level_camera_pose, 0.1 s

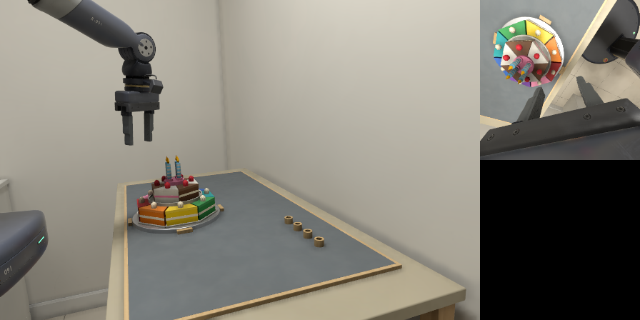R -267 93 857, -10 99 5, -45 0 -90, 60. Base. Camera 348, -1 19 98, 100 5 0
R433523464490599505455500410060 B500500500

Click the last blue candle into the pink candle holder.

done
